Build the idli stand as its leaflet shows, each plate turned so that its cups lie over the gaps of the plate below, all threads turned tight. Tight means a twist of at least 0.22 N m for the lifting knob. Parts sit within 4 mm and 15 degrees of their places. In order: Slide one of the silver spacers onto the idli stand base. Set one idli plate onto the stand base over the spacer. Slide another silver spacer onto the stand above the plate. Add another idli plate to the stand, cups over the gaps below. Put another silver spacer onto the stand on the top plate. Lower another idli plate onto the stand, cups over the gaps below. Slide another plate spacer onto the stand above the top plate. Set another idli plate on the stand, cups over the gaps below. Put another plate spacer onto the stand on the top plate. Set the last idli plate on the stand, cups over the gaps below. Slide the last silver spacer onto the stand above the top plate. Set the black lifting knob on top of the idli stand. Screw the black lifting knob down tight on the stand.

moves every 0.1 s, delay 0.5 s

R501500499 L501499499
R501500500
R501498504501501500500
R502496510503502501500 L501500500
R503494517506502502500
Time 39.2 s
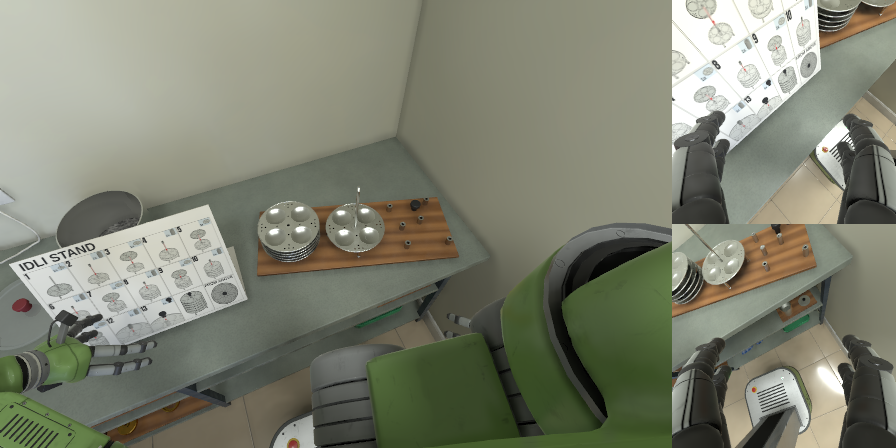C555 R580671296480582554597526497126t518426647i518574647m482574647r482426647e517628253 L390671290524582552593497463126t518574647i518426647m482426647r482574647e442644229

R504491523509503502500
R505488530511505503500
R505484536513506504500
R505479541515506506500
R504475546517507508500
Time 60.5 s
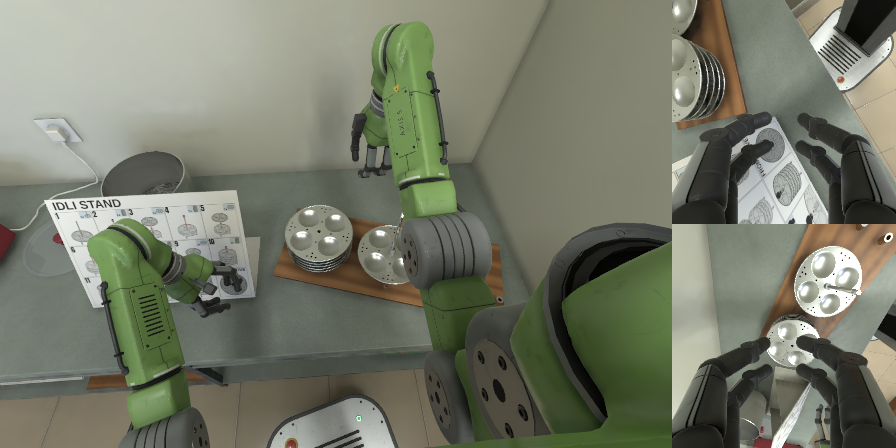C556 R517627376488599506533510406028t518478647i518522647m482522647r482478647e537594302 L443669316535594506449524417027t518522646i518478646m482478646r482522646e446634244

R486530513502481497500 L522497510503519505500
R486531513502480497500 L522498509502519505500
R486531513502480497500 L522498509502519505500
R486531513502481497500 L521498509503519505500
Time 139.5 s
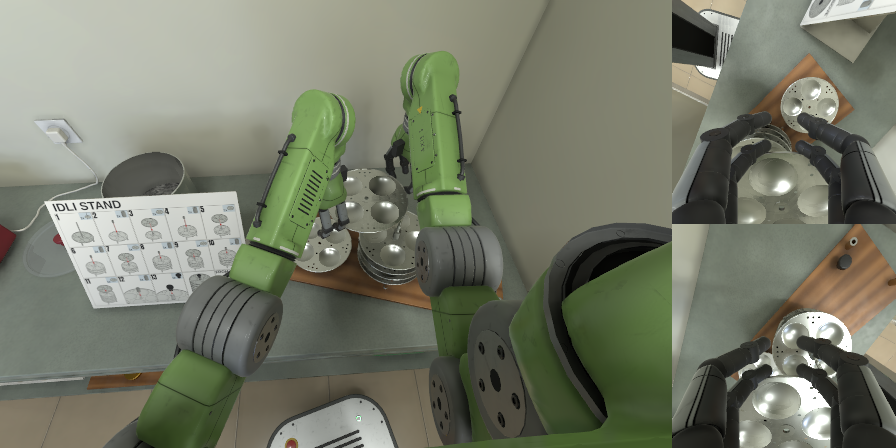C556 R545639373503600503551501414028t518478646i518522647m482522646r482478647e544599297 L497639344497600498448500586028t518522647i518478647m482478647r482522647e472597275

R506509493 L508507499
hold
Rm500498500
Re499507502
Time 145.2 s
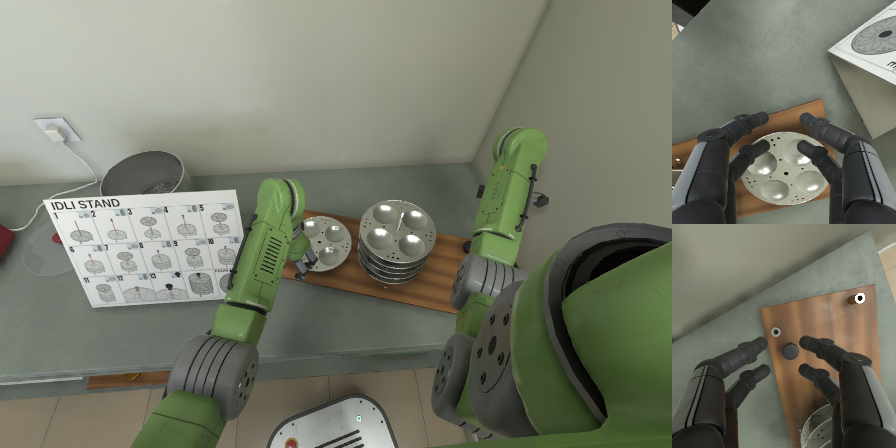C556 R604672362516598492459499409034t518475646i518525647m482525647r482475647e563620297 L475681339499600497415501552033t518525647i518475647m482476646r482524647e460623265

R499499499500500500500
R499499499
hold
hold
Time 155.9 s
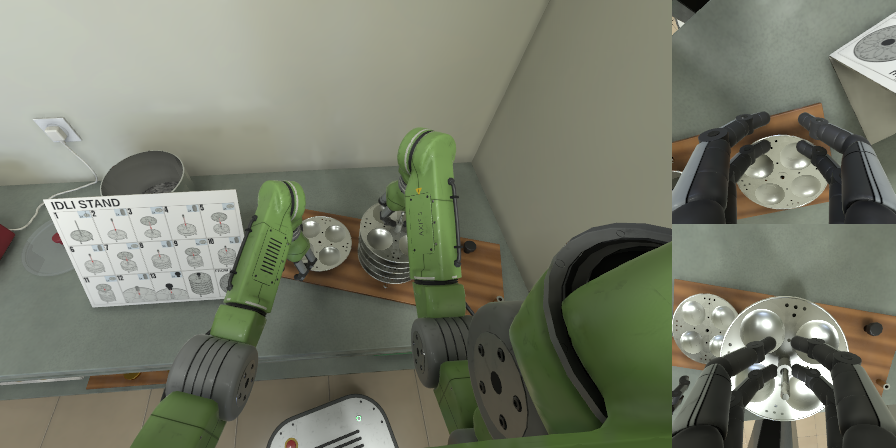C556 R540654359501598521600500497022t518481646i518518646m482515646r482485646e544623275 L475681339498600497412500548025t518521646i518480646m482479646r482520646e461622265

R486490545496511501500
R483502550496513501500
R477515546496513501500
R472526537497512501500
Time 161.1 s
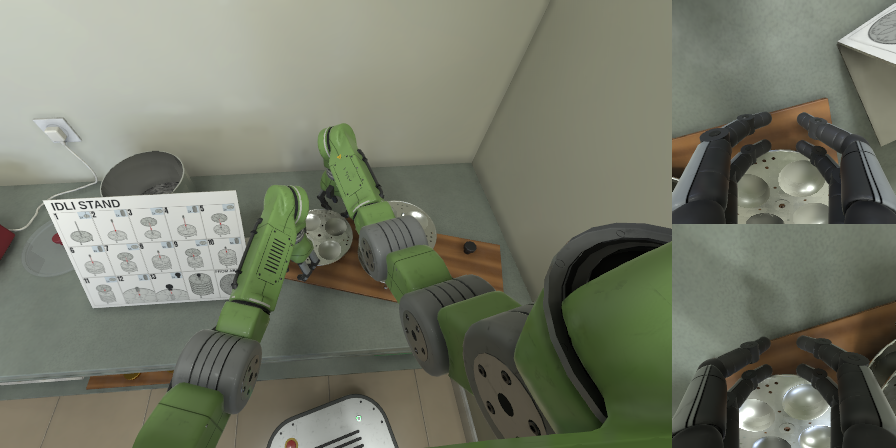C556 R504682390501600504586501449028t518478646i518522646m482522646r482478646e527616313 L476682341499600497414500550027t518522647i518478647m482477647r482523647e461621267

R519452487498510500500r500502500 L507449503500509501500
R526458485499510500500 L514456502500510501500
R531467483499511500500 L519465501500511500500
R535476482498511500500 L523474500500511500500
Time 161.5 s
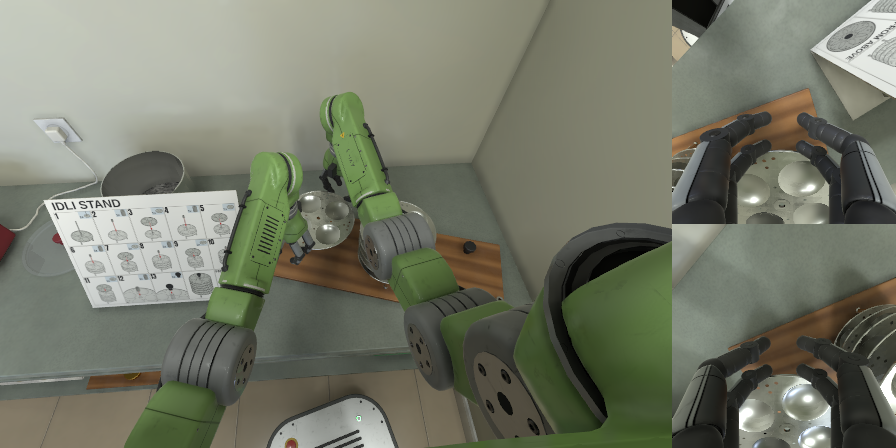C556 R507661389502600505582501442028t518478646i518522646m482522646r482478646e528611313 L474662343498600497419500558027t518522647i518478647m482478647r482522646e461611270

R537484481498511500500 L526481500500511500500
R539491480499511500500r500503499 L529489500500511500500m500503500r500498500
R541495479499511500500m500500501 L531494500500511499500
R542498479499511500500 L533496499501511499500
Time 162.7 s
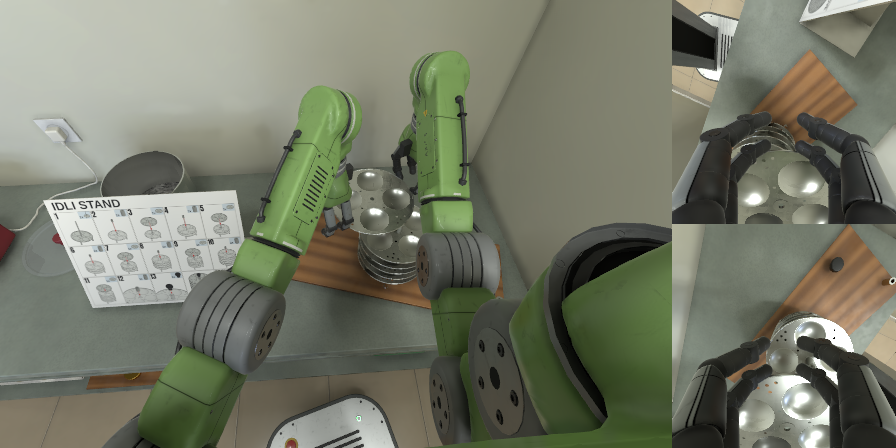C556 R548637372503600503548501412028t518478646i518522646m482522647r482478647e545603298 L499638344496600498451500587027t518522647i518478647m482477647r482522647e473594276

hold
Rr500503500e499491496 Lr500499499
Re498491496
hold
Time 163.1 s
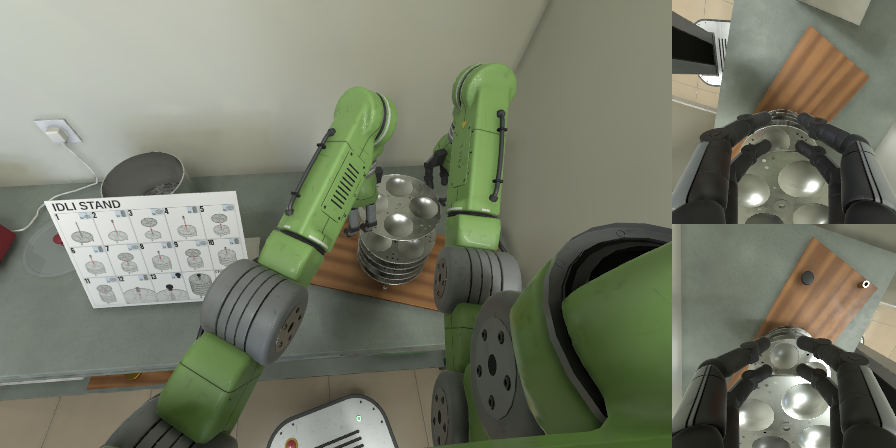C556 R564639365503600502535501406028t518478646i518522646m482522647r482478647e550605292 L511639345496600498465500594027t518522647i518478647m482478647r482522647e479592278

R497499497
Lm500503499
hold
hold
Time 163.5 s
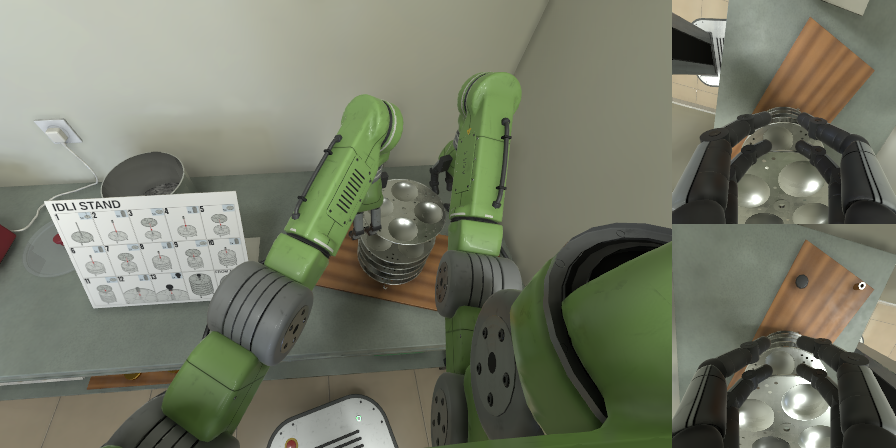C556 R566641364504600501533500406028t518478646i518522646m482522647r482478647e551606291 L513642345496600499467500594027t518522647i518478647m482478646r482522647e480594278

R496504498 L501503500r500498500
R495509499 L500508500
R495511499r500503499 L500509499
R496508499 L501506499m500503500
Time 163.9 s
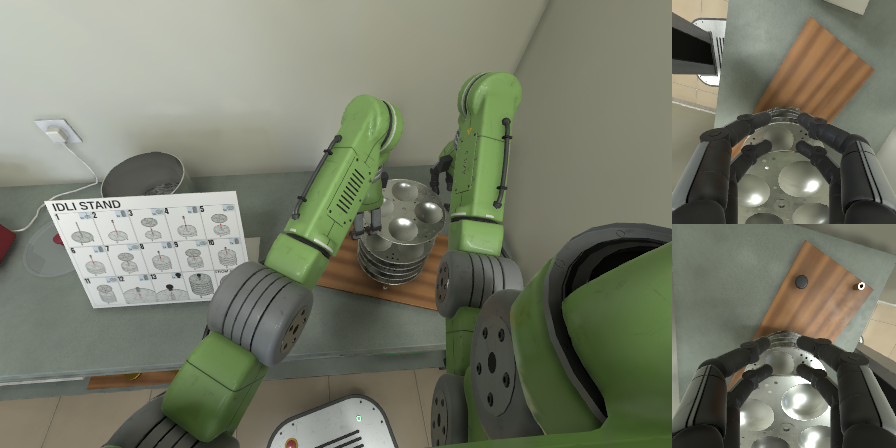C556 R566641364504600501533500406028t518478646i518522646m482522647r482478647e551606291 L513642345496600499467500594027t518522647i518478647m482478646r482522646e480594278

Re499496496 L502503499
Rr500502499e499494497 Le501502502
Lm500504499
hold
hold
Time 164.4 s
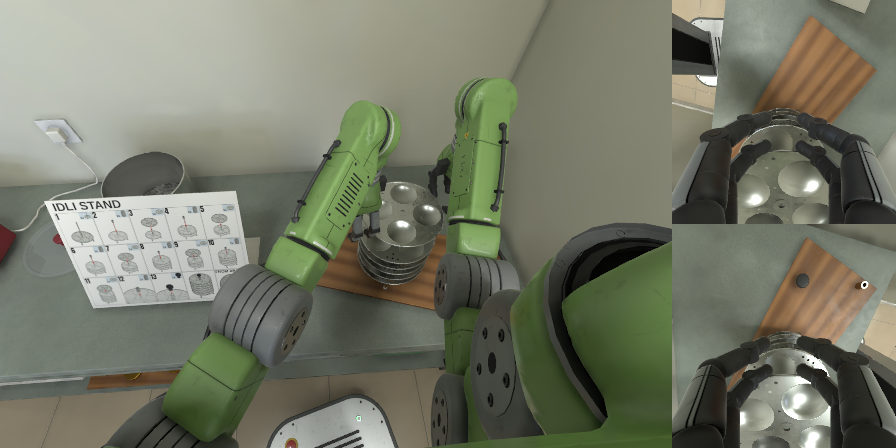C556 R566644364504600501533500406028t518478646i518522646m482522647r482478647e551608291 L513645345496600499467500594027t518522647i518478647m482478646r482522647e480596278

hold
R497506498 L501503499m500504499
R497513498 L501510499
R496517497 L501516499
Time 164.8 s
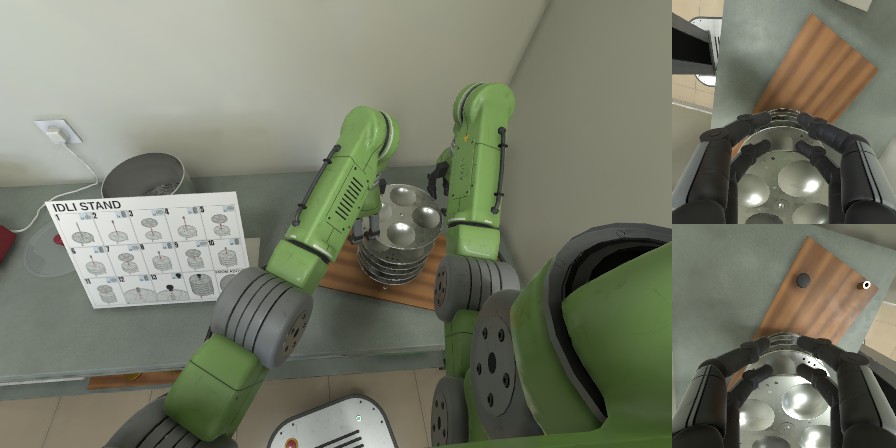C556 R566646364504600501533500406028t518478646i518522646m482522647r482478646e551608291 L513647345496600499467500594027t518522647i518478647m482477647r482522647e480598278

R497518498 L502517499
R497517498r500501500 L501516499
R497513498 L501511499
R497506498 L501505499
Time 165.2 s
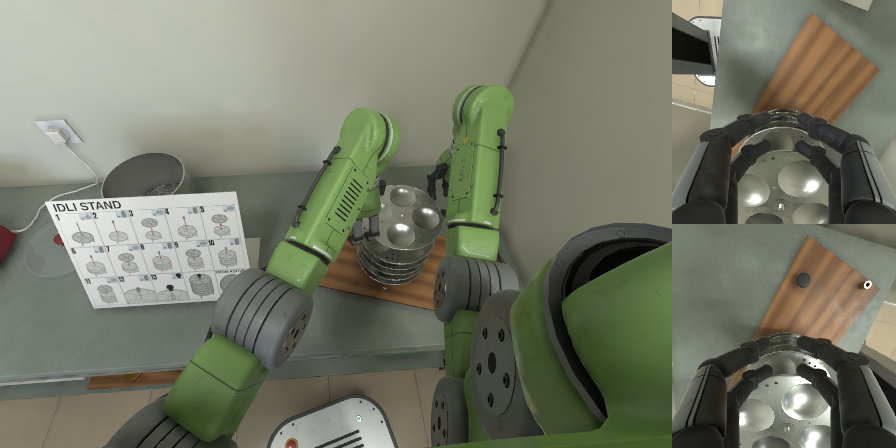C556 R566649364504600501533500406028t518478646i518522646m482522647r482478646e551610290 L513649345496600499467500594027t518522647i518478647m482478647r482522647e480599278

hold
Lr500500499
hold
Rt500497500i500503500m500503500r500498499 L500498499t500503500i500497500m500501499r500503500
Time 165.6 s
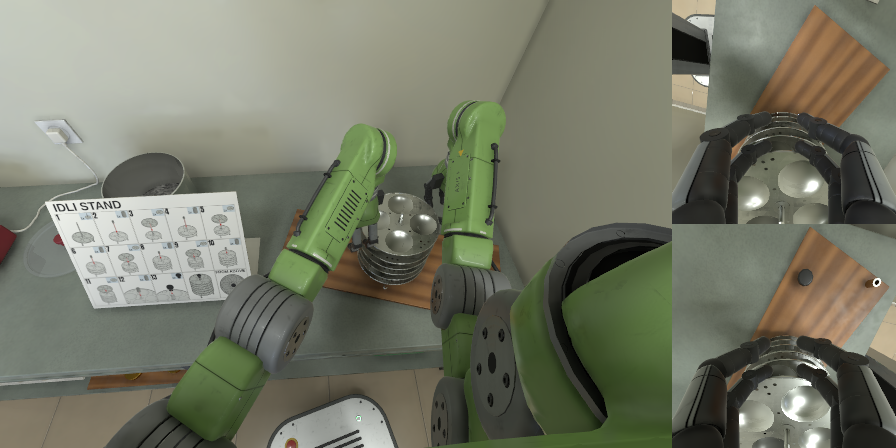C556 R566656364504600501533500406028t518478646i518522646m482522647r482478646e551614290 L513656345496600498467500594027t518522647i518478647m482478647r482521647e480603277

R502499500t500492500i500508500m500509499r500493499 L497498497m500500499r500503500
R508496501m500510499r500492499 L493496495r500503500
R511483499501501500500m500507500r500492500 L492488495m500499500
R510474496501504501500m500502501r500497501 L493480496m500497500
R511483489501510502500m500499501 L494478496m500497501
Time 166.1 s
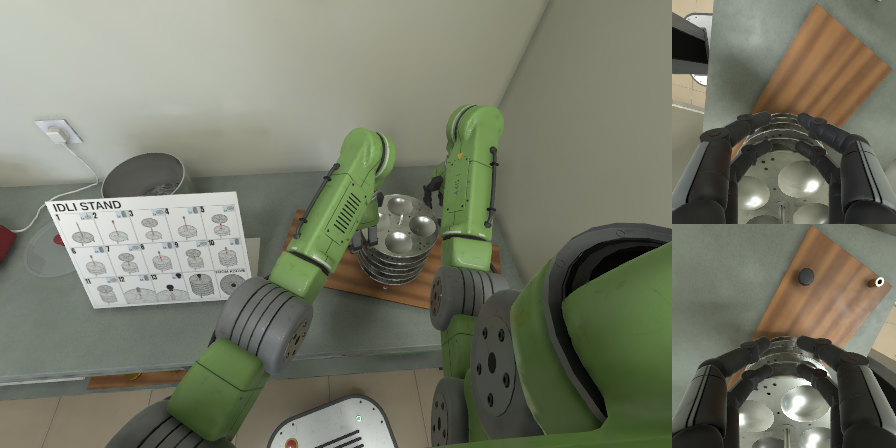C556 R566656364504600501533500406029t518478646i518522646m482522647r482478647e551614290 L513657345497600499466500594027t518522647i518478647m482478647r482522646e480603277

R514499482502516503500 L495482495r500500501
R516510478502519504500r500501500 L497489496
R517512478502520504500 Lr500499500
R517513478502520504500 L499499499
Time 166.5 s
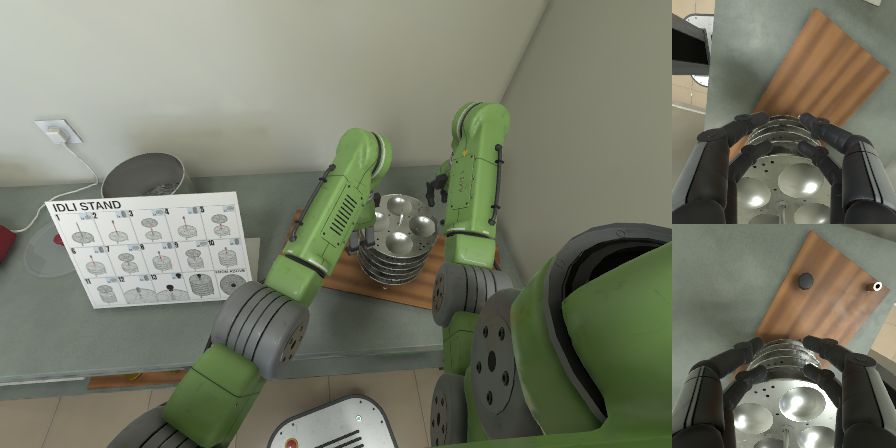C556 R569652364503600502532501405044t518470646i518530646m482531646r482469646e552611290 L511654344497600499466500594033t518525647i518475647m482478646r482525646e478602276

R516513479502520504500
R515513478501520504500
R516513478501520504500
R516513478502519504500
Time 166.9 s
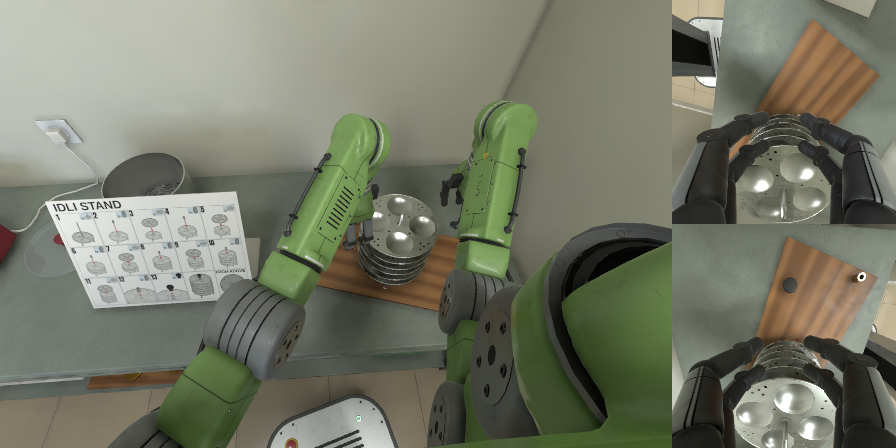C556 R574652359499600504514504401044t518470646i518530646m482530647r482469647e554614286 L509648343497600499466500594033t518525647i518475647m482475647r482525647e478600275

R516512478502519504500
R516513478502520504500
R516513478502520504500
R515513478502520504500
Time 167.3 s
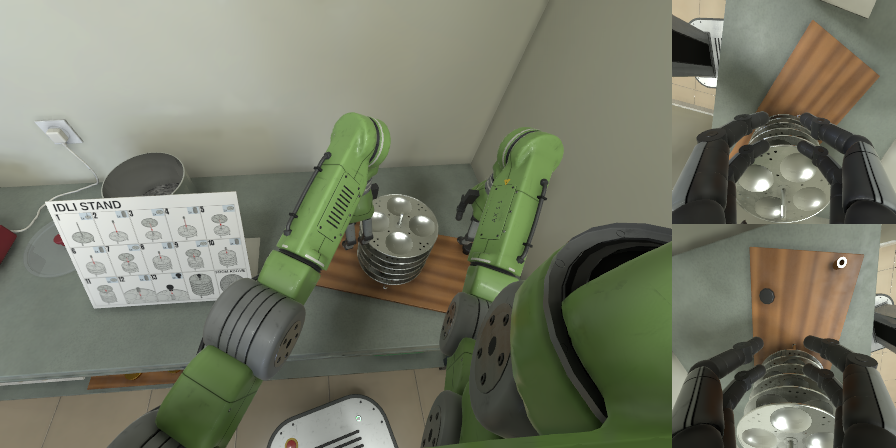C556 R582658349494600508481507402044t518470646i518530646m482530647r482470647e555622277 L509648343497600499466500594033t518525647i518475647m482475647r482524646e478600276

R516513478502519504500
R516513478502519504500
R516513478502519504500
R515512478501520504500
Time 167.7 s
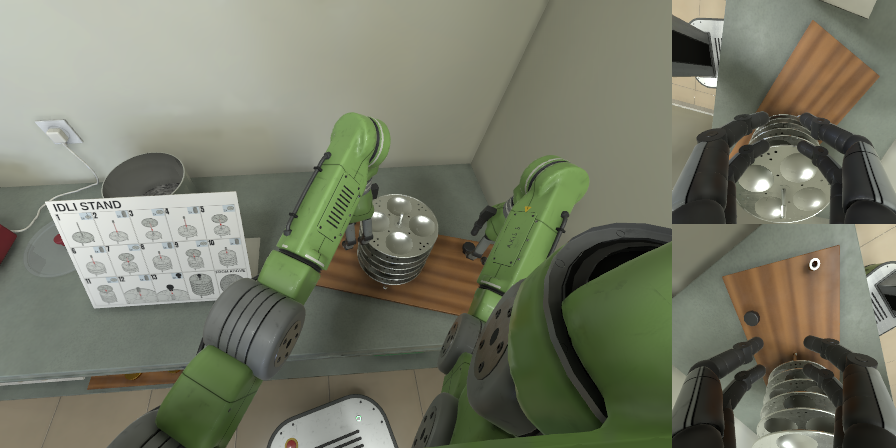C556 R588663342492599512458508410044t518470646i518530646m482530647r482470647e555626272 L509648343497600499466500594033t518525647i518475647m482475647r482524646e478600276

R515513478501520504500
R515513478502520504500
R515513478502519503500
R515515479502519503500
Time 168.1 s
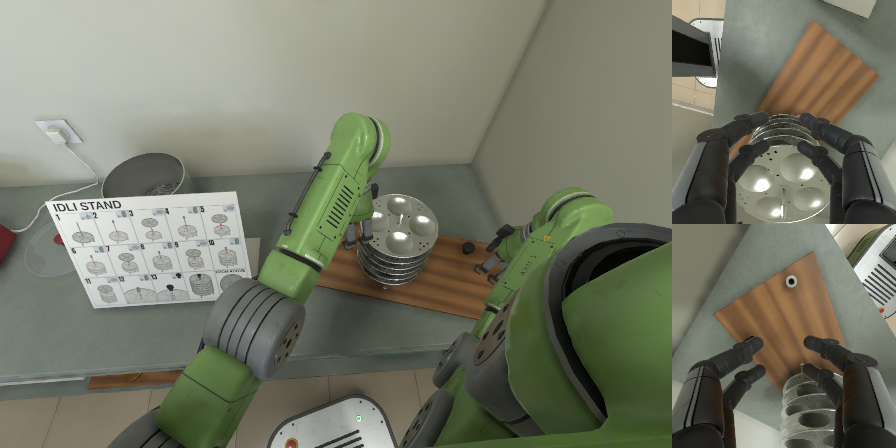C556 R595669334489598518434507425044t518470646i518530646m482530647r482470647e554631266 L509648343497600499466500594033t518525647i518475647m482475647r482524646e478600276

R514517481502518503500
R510521486501512502500
R504522492500506501500
R501514497
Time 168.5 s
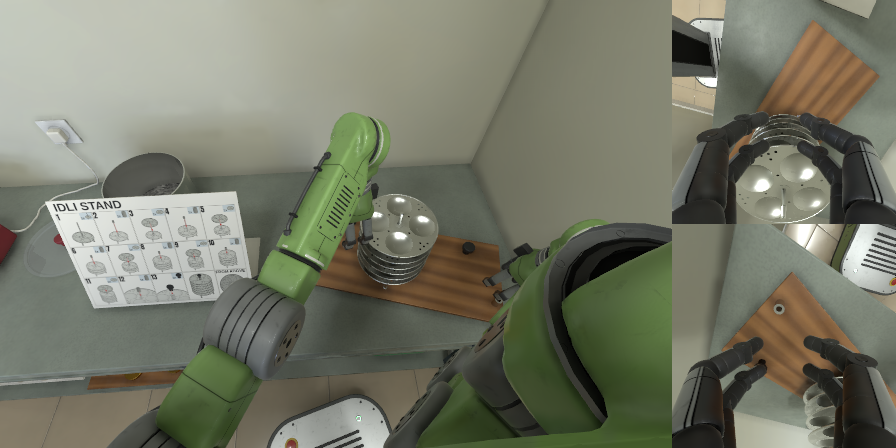C556 R601674326489597523415503447044t518470646i518530646m482530647r482470647e552635262 L509648343497600499466500594033t518525647i518475647m482475647r482524646e477600276

R500504499
hold
hold
hold
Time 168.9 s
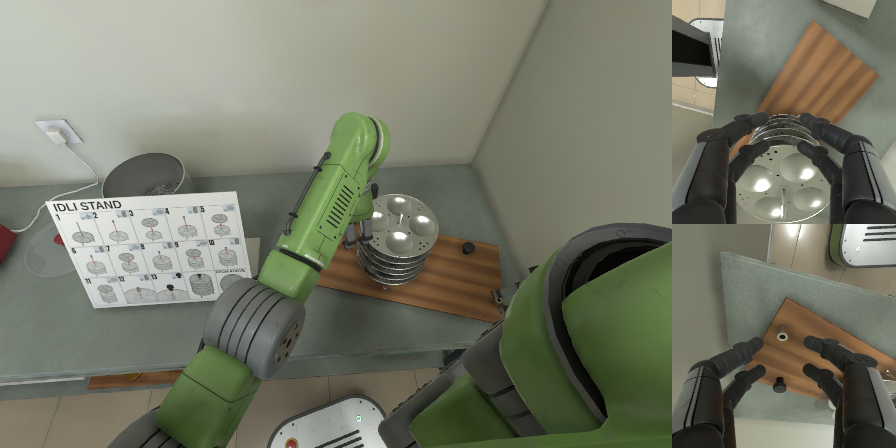C556 R607682319491596528405500469044t518470646i518530646m482530647r482470647e550638259 L509648343497600499466500594033t518525647i518475647m482475647r482524646e478600276

hold
hold
R499507499t500505500i500496500m500495500r500505500
R499515499
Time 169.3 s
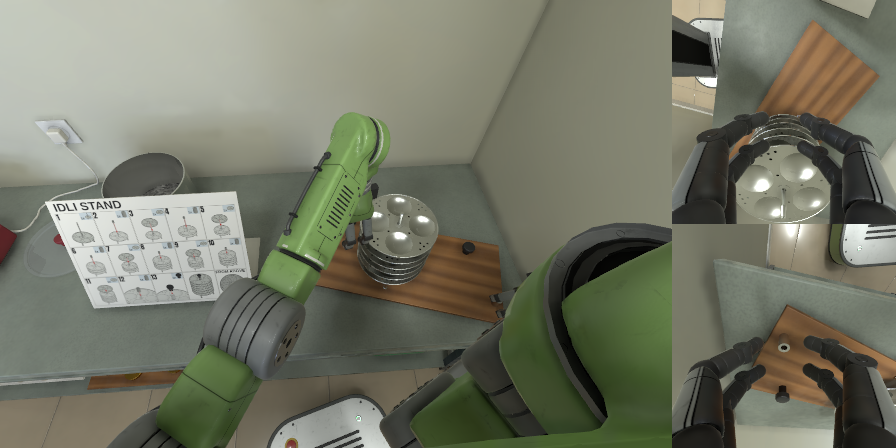C556 R607685318491596528404500470044t518470646i518530646m482530647r482470647e549639259 L509648343497600499466500594033t518525647i518475647m482475647r482524646e477600276

R499520498i500496500m500495500r500505500
R499519499t500501500i500499500m500498500r500501500
R499517498t500504499i500494499m500493498r500506499
R500513499t500502500i500499500m500499500r500502500
R500507499t500502499i500497499m500496499r500504499
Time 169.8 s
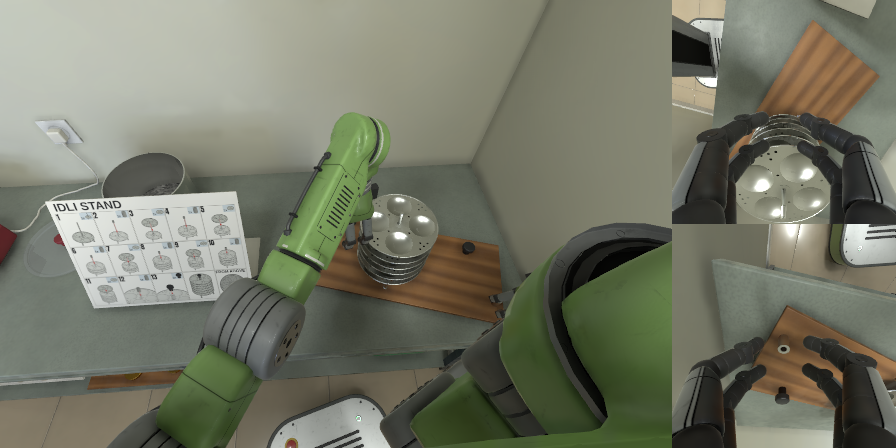C556 R607687318491596528405500470040t518473646i518528646m482528647r482472647e549639259 L509648343497600499466500594033t518525647i518475647m482475647r482524646e478600276

R499502499t500506499i500491498m500491498r500509498
Rt500499501i500500501m500501501r500499501
Rt500498501m500504501r500497501
Rt500500501i500501501m500501501r500500501
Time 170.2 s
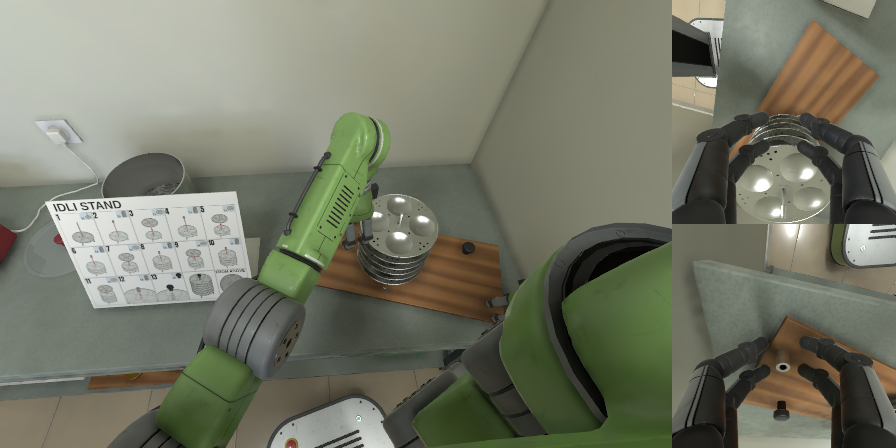C556 R607695318491596528405500470032t518477646i518524646m482522646r482477646e548641258 L509648343497600499466500594033t518525647i518475647m482475647r482524646e477600276

Rt500504500i500496500m500496500r500504500
hold
Rt500505500i500496500m500496500r500505500
Rt500504500i500496500m500496500r500504500
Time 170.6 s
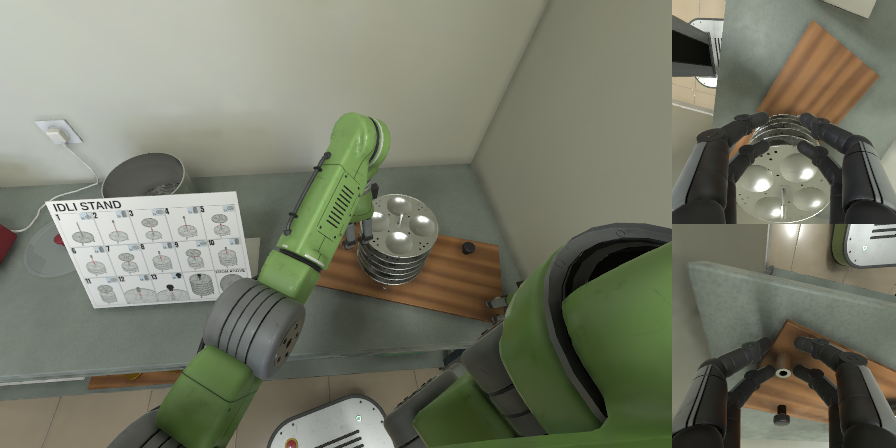C556 R607697318491596528405500470026t518479646i518520646m482519646r482480646e548641258 L509648343497600499466500594033t518525647i518475647m482475647r482524646e477600276

Rt500501500i500499500m500498500r500502500
Rt500504499i500493498m500493498r500507498
Rt500508497i500488495m500487495r500513495
Rt500510496i500485494m500484493r500516493
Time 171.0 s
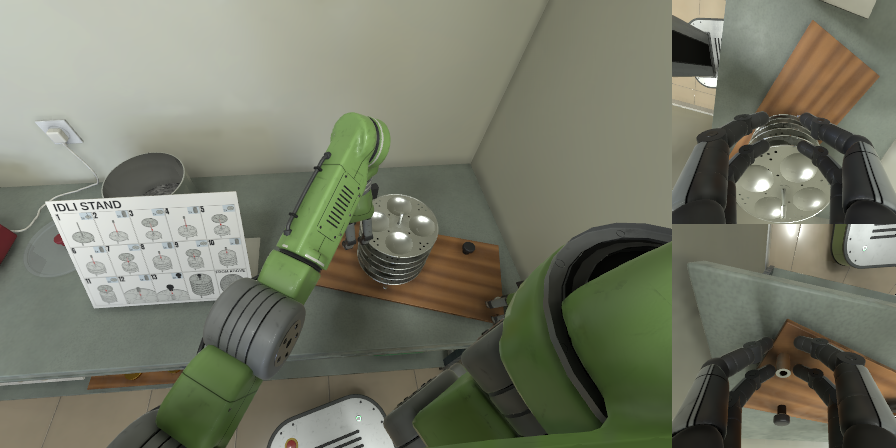C556 R607697318491596528404500470021t518481646i518518646m482517646r482482646e548641258 L509648343497600499466500594033t518525647i518475647m482475647r482524646e478600276

hold
Ri500495498
Rt500494503i500509505m500500501r500500501
hold
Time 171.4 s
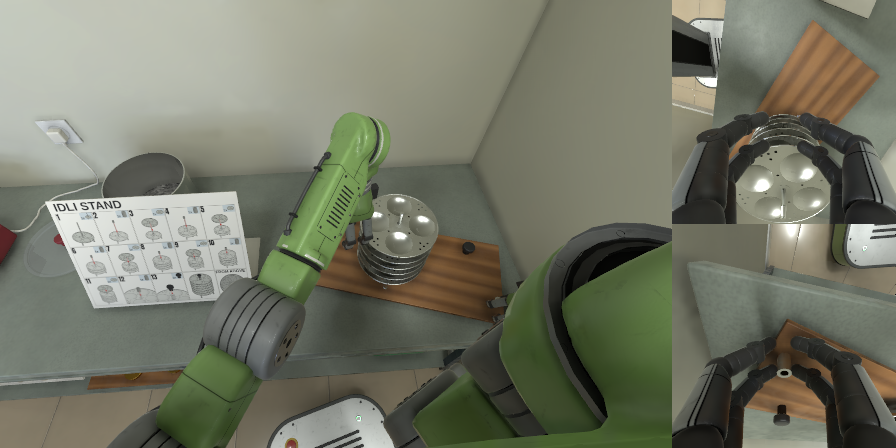C556 R607697318491596528404500470012t518486646i518513645m482515646r482485646e548641258 L509648343497600499466500594033t518525647i518475647m482475647r482524646e478600276

Rm500500501r500500501
hold
R500497499
R499486499i500501500m500498500r500502500
R497473501r500502499
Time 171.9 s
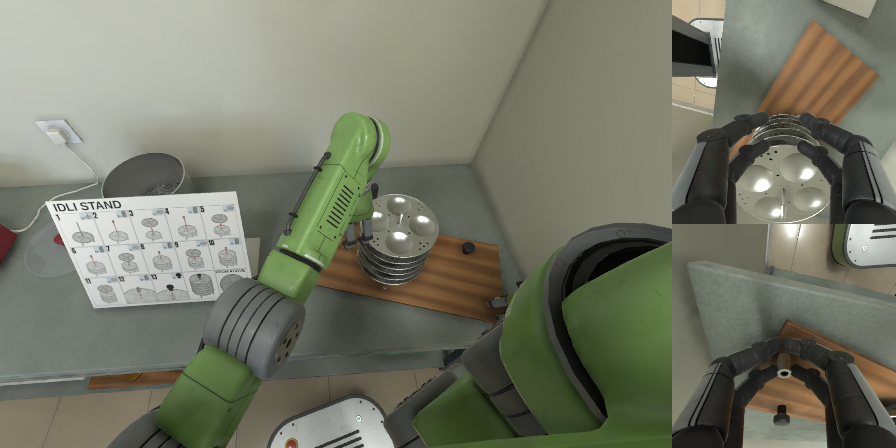C556 R607697318491596528405500470003t518489645i518508644m482515647r482485647e548641258 L509648343497600499466500594033t518525647i518475647m482475647r482524646e478600276

R491461508501499500500r500503499
R485454516500497500500m500497499
R479454524500496500500
R474457529500496501500m500497498r500503499
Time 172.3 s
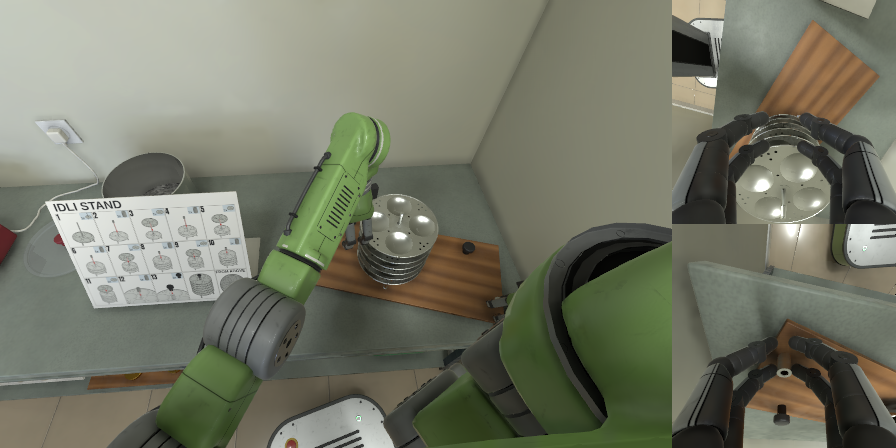C556 R607696318491596528404500470011t518486646i518513647m482515647r482484647e548641258 L509648343497600499466500594033t518525647i518475647m482475647r482524646e478600276

R472459531500496501500m500497498
R471459531500496501500m500497498
R469459530500495501500
R466460528501495501500
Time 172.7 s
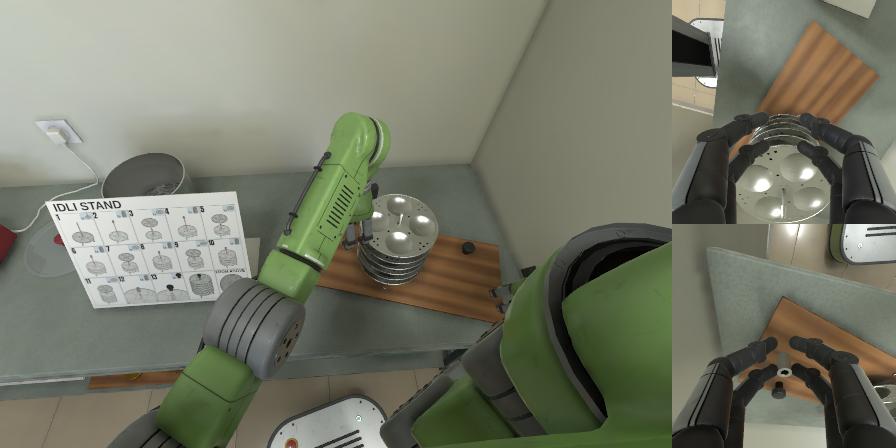C556 R604682321491596528405501469012t518486646i518514647m482515648r482485647e549639259 L509648343497600499466500594033t518525647i518475647m482475647r482524646e477600276

R463462525501495501500m500496499r500504498
R460464521501495500500
R456467517500494500500
R452470514500494501500
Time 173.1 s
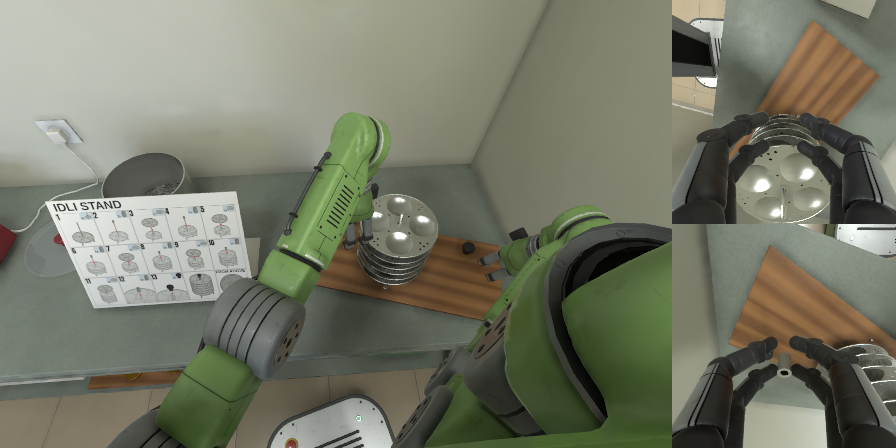C556 R593665334490596527407500464012t518486646i518514647m482515647r482485647e552634264 L509648343497600499466500594033t518525647i518475647m482475647r482524646e478600276

R449474510500494501500
R447476506501495501500r500504499
R447479503501495501500m500495499
R450483502500495501500
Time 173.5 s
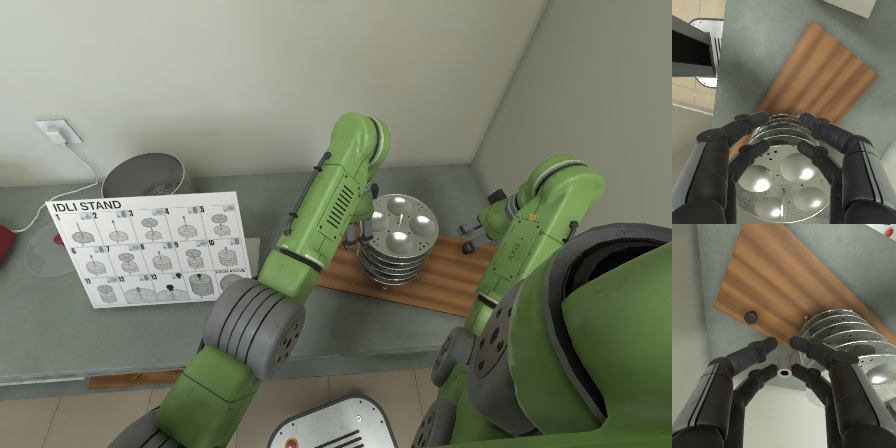C556 R578650345488596527409501457012t518486646i518514647m482515646r482485647e553628269 L509648343497600499466500594033t518525647i518475647m482475647r482524646e477600276

R464497501500496501500r500505499
R480509501500497501500
R492510500
R498504499r500505498
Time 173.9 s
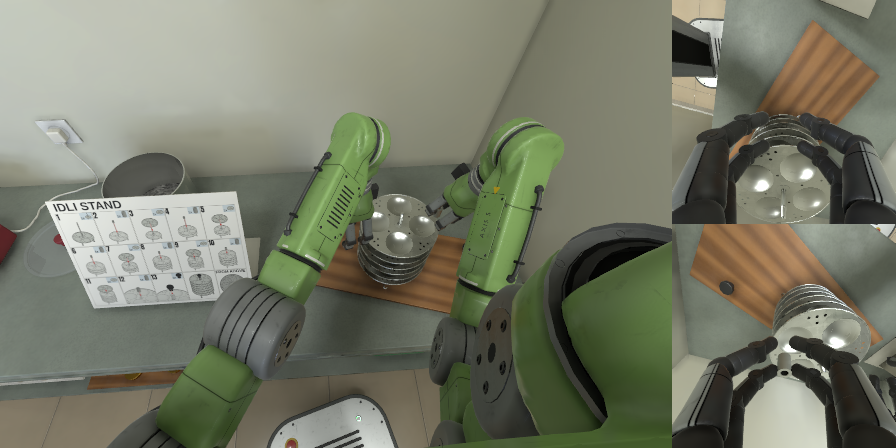C556 R555638350486596526413501450012t518486646i518514647m482515647r482485647e548621272 L509648343497600499466500594033t518525647i518475647m482475647r482524646e478600276

hold
Rm500495498
Rr500505498
hold
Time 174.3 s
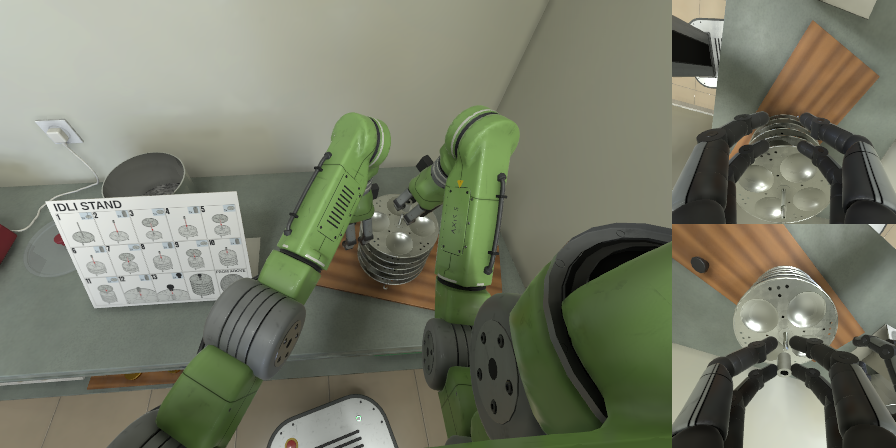C556 R542638351484596524416500445012t518486646i518514647m482515647r482485647e547622272 L509648343497600499466500594033t518525647i518475647m482475647r482524646e478600276

hold
Rm500494498
hold
Rr500506498
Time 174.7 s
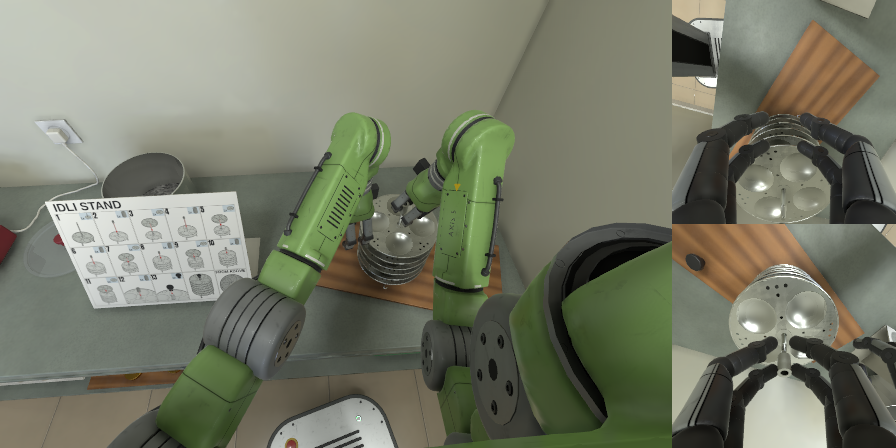C556 R542638351484596525416500445012t518486646i518514647m482515647r482485647e546622272 L509648343497600499466500594033t518525647i518475647m482475647r482524646e478600276

hold
R499503499
R499506499
R500507499
R500506499e500503498
Re500501498
hold
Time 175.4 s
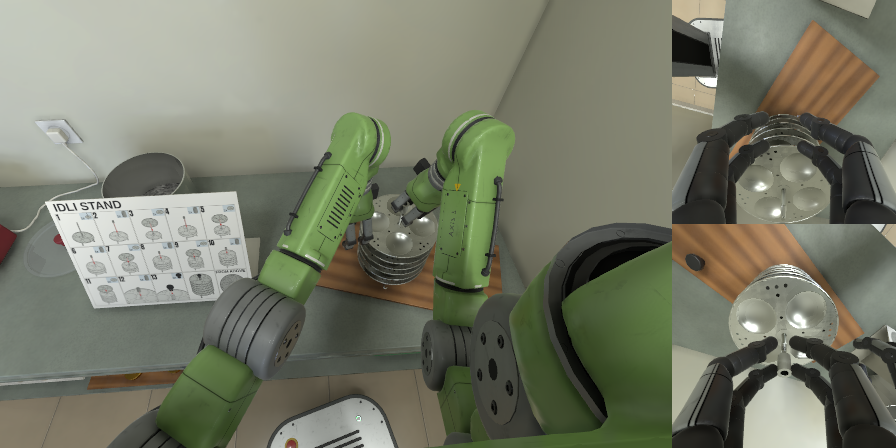C556 R542638351484596525416500445012t518486646i518514647m482515647r482486647e546623272 L509648343497600499466500594033t518525647i518475647m482475647r482524646e478600276

hold
Rm500493498
hold
Rr500507498
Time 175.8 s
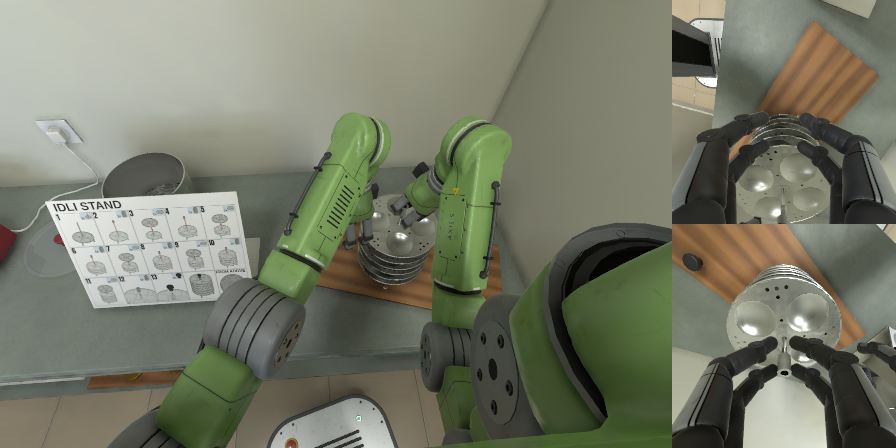C556 R542641351484596525416500445012t518486646i518514647m482515647r482486647e547624272 L509648343497600499466500594033t518525647i518475647m482475647r482524646e478600276

R499500499
R499506498
R499512498m500493497
R500515499
R500516499
R499515499r500507497
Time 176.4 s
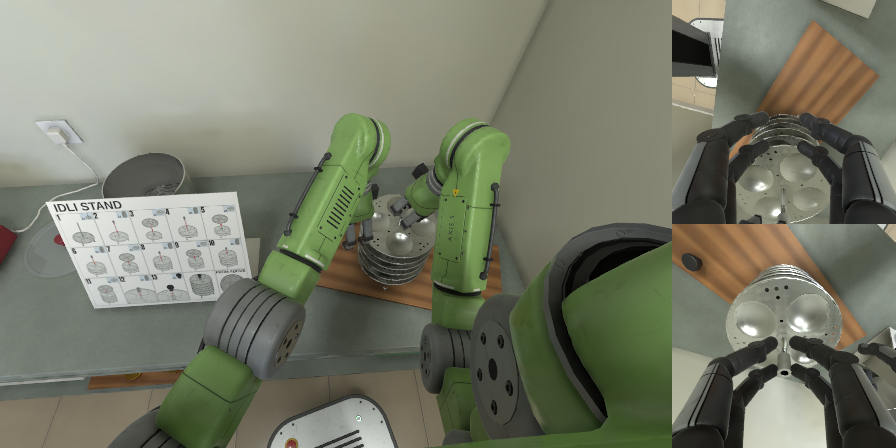C556 R542642351484596525416500445012t518486646i518514647m482514647r482485647e546625271 L509648343497600499466500594033t518525647i518475647m482475647r482524646e478600276

R499512499
R499506499
R499502498r500507497
hold
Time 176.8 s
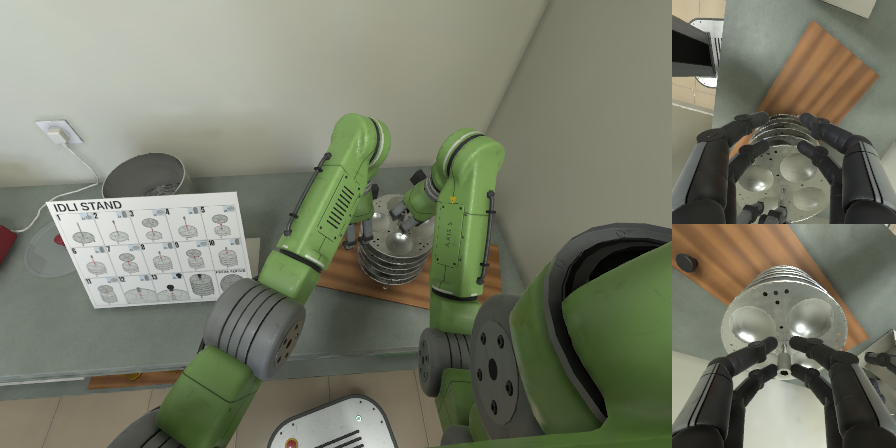C556 R542648351484596524416500445012t518486646i518514647m482514647r482485647e546629270 L509648343497600499466500594033t518525647i518475647m482475647r482524646e478600276

hold
hold
Rt500494500i500506500m500500498r500501498
R500498499t500488500i500512500m500507498r500494498
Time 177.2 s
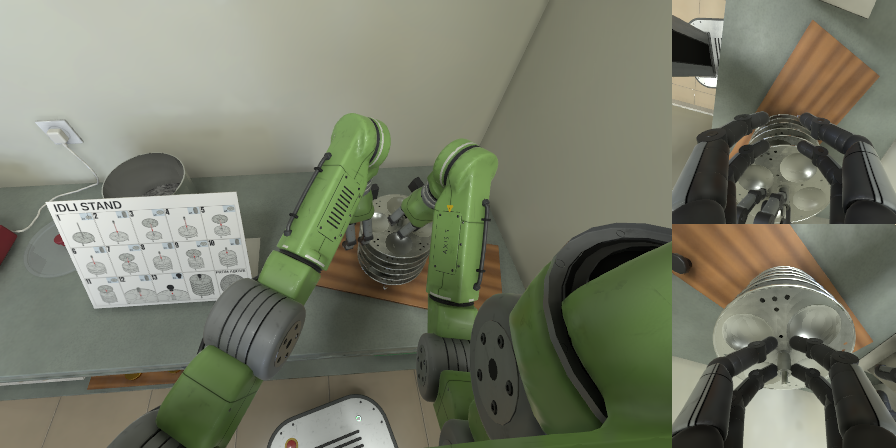C556 R542651351484596525416500445012t518486646i518514647m482514647r482486647e546631270 L509648343497600499466500594033t518525647i518475647m482475647r482524646e478600276

R500496498t500484500i500516500m500515499r500486499
R500494498t500486500i500515500m500519500r500481500
R501487496m500514501r500485501
R504480495500501500500m500507501r500492501
R515476495500506500500r500497501
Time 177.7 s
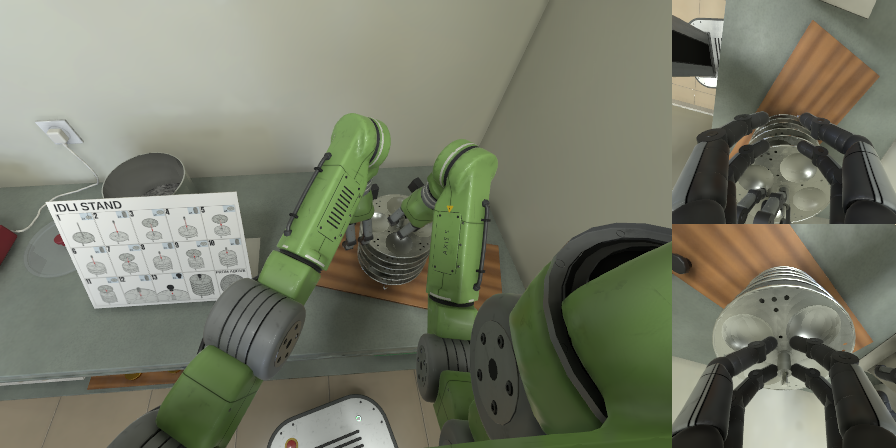C556 R542651351484596525416500445018t518483646i518517647m482515646r482485646e546631270 L509648343497600499466500594033t518525647i518475647m482475647r482524646e478600276

R527478497500511500500r500499501
R537486501500515500500
R542496504500518500500
R544507506500519499500
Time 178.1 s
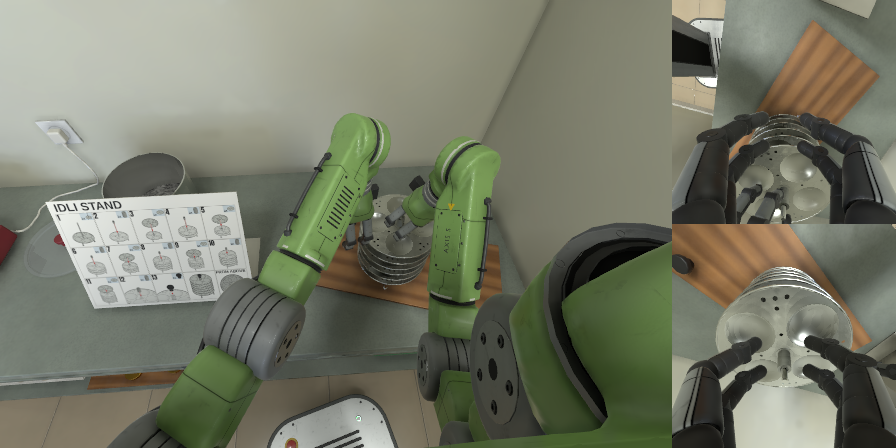C556 R543649350484596525416500445049t518467647i518532647m482532645r482469645e546630270 L509648343497600499466500594033t518525647i518475647m482475647r482524646e478600276

R544515506500519499500
R541525505500519499500
R539532504500518499500
R535538504501516499500
